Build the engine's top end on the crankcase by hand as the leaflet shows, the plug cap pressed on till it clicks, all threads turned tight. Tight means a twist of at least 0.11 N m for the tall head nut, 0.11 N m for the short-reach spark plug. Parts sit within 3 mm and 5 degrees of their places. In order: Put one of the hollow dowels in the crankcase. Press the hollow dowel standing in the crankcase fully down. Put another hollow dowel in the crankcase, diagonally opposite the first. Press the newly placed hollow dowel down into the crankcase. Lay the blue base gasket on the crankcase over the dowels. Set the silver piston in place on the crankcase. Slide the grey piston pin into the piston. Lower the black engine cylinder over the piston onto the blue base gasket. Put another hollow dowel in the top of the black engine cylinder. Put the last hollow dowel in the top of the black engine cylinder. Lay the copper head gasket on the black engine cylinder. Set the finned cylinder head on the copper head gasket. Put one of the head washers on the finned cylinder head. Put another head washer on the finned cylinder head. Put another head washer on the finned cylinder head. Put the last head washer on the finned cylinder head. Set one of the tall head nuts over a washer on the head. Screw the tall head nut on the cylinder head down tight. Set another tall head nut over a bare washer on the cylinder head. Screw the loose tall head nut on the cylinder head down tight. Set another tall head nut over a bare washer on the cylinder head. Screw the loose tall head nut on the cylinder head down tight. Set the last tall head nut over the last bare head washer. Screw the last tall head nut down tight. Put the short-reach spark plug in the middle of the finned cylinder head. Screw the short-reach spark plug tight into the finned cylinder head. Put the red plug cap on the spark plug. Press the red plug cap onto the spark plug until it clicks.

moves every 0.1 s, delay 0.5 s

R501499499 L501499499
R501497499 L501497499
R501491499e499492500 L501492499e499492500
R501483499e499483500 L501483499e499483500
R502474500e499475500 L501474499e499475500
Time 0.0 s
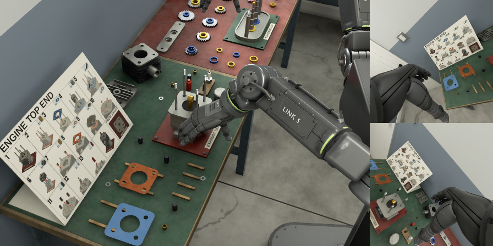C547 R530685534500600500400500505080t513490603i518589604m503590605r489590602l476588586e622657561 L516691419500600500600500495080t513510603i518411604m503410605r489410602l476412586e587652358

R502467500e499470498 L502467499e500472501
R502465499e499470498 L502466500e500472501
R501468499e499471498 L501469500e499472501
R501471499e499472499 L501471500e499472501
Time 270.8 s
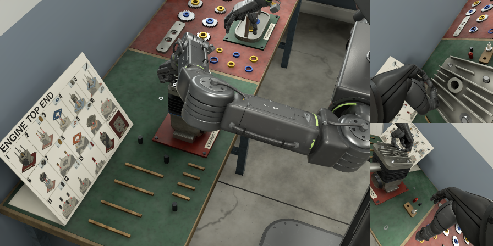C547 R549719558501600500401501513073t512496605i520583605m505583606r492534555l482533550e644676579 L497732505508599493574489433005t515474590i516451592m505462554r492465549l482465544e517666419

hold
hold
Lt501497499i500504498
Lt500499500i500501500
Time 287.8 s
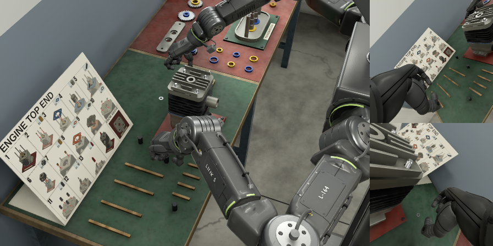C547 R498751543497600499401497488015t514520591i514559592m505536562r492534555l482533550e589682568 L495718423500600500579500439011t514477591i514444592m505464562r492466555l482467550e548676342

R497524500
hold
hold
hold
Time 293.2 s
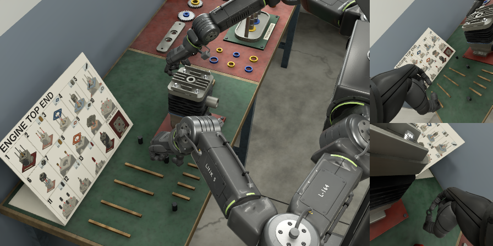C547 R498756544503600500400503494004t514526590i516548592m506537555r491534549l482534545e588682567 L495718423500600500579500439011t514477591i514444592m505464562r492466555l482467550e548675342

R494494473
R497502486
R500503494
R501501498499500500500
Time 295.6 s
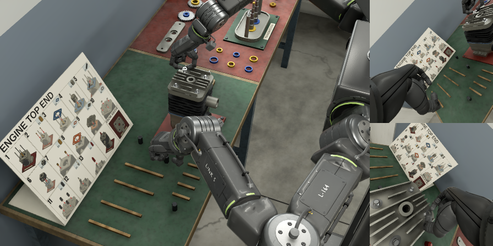C547 R504730522510599499401510503005t515525591i515548592m506537554r491535548l482535544e584667563 L495718423500600500579500439011t514477591i514444592m505464562r492466555l482467550e548675342

hold
R501498500
hold
hold
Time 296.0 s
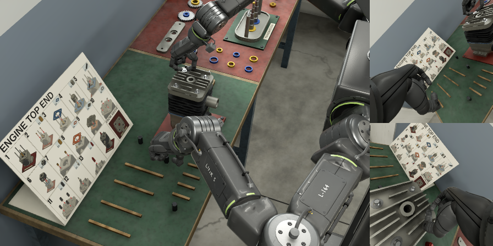C547 R504731521510599499401510503005t515525591i515548592m506537554r491535548l482535544e584668563 L495718423500600500579500439011t514477591i514444592m505464562r492466555l482467550e548675342

hold
hold
hold
R502500500t500503499i500498499
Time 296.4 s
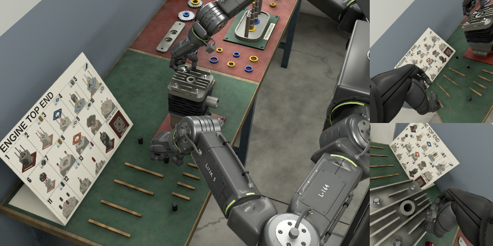C547 R504732522510599499401510503005t515525591i515548592m506537554r491535548l482535544e584668563 L495718423500600500579500439011t514477591i514444592m505464562r492466555l482467550e548675342

Rt499500500i500499500
Rt500499500i500501500
Rt500498500i500502500
Rt501497500i500503500
Rt500496500i499503500
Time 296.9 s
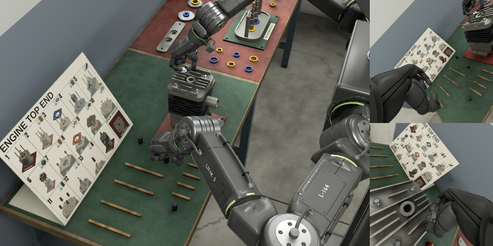C547 R504731521510599499401510503005t515525591i515548592m506537554r491535548l482535544e584668563 L495718423500600500579500439011t514477591i514444592m505464562r492466555l482467550e548675342

Rt500495501i499504500
Rt500495501
Rt501495501
hold
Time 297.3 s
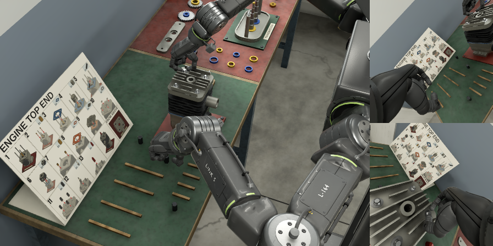C547 R504731521510599499401510503006t515525591i515549592m506537554r491535548l482535544e584668563 L495718423500600500579500439011t514477591i514444592m505464562r492466555l482467550e548675342

Rt501498500
R501499500
Rt501500500
Rt501501500
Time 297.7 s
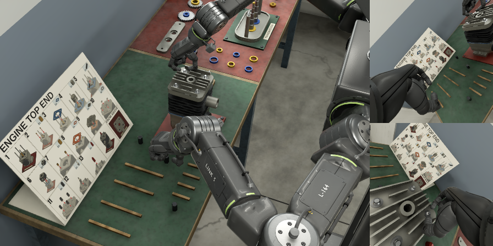C547 R504731522510599499401510503012t514520591i515553592m506537554r491535548l482535544e584668563 L495718423500600500579500439011t514477591i514444592m505464562r492466555l482467550e548675342

Rt501502499
hold
R501499500t501502499
R501495500
R501490500
R501488500t501501500
R502488500t500502500i500502499m500499503r500500502l500499502
R502491500t499503500m500500505r500500503l500499503
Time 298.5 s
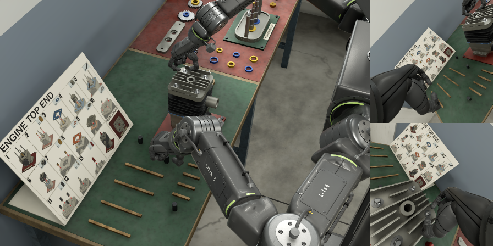C547 R504731521510599499401510503014t515518591i515554592m506537554r491535548l482535544e584668563 L495718423500600500579500439011t514477591i514444592m505464562r492466555l482467550e548675342

Ri500501500m500499506r500499503
Rt499502500m500500505r500498503l501499503
Rr500498503
Rm500500502l501499502
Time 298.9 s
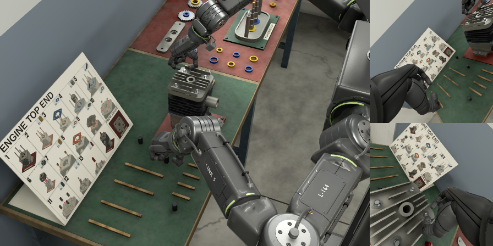C547 R504729521510599499401510503013t515520590i515554592m506537554r491535548l482535544e584667563 L495718423500600500579500439011t514477591i514444592m505464562r492466555l482467550e548675342

Rr500500502
R501497501l500500501
R501492501l500500501
R501490500r500501501
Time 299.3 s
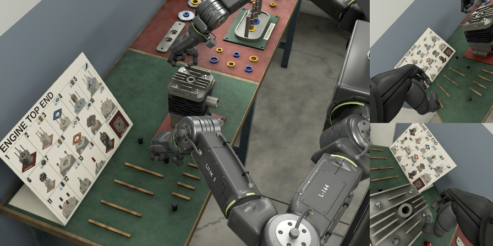C547 R504727521510599499401510503010t515523590i514556592m506536560r492534551l482534547e585667563 L495718423500600500579500439011t514477591i514444592m505464562r492466555l482467550e548675342

hold
hold
hold
hold
hold
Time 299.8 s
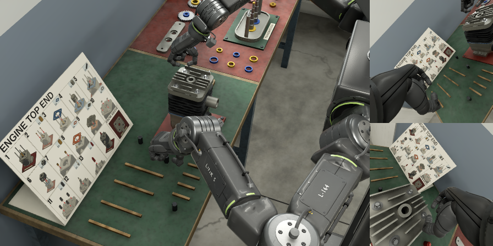C547 R504726521510599499401510503010t514523590i514555592m506536562r492533554l482533549e585666563 L495718423500600500579500439011t514477591i514444592m505464562r492466555l482467550e548675342

Rt500498504i499503505
Rt500489511i498514512
Rt499476514i498526512
Rt499471508i499525506
Rt499477502i501518500
hold
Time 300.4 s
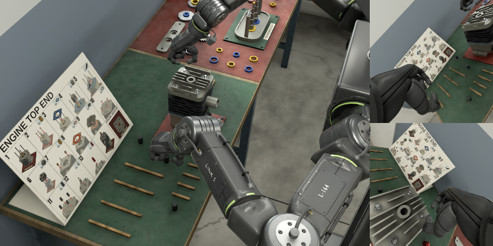C547 R504725521510599499401510503010t514523590i514555592m506536562r492534555l482533550e585666563 L495718423500600500579500439011t514477591i514444592m505464562r492466555l482467550e548675342

Rt499496499
hold
R502499503t500506501i500498501
R503497511500501500500t500512501i500492501
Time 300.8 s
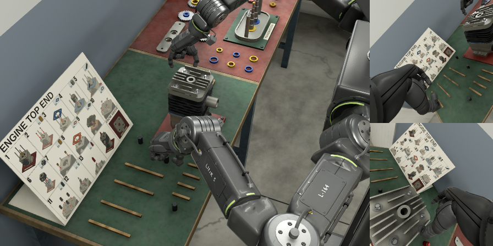C547 R504725521510599499401510503037t514506604i512577605m506536562r492534555l482533550e585666563 L495718423500600500579500439011t514477591i514444592m505464562r492466555l482467550e548675342

R504497522500501501500t500515501i500489501
R505505535501501502500t500512500i500488500
R506517545501502502500t500512500i500492499e519512515
R507531549501502502500t500513500i500491500e519517515
R507540549500502503500t500507500i500488500e516520513
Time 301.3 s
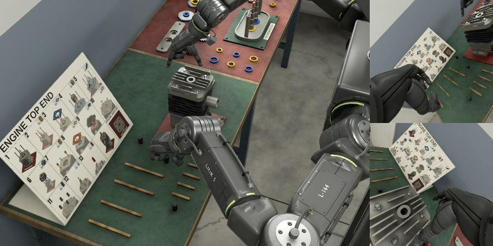C547 R504725521510599499401510503058t513491604i513589604m506536562r492534555l482533550e585666563 L495718423500600500579500439011t514477591i514444592m505464562r492466555l482467550e548675342

R506545548500502503500t500504500i500488500
R506547548500502503500t500502500i500495500
R507548547501502503500t500502500i500496500
R507548547501502503500t500503500
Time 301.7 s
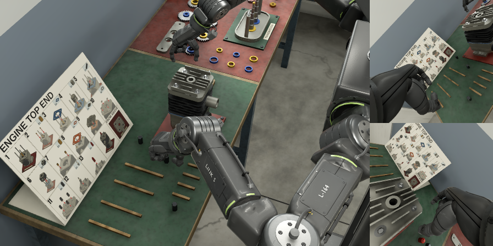C547 R504726531509600499400509504035t513508605i513574605m506536562r492534555l482533550e589667566 L495718423500600500579500439011t514477591i514444592m505464562r492466555l482467550e548675342

R507548547501502503500t500509499i500489498
R507547547501502503500t500502500i500499500
R506546544501502503500e500523499
R506543540501502503500
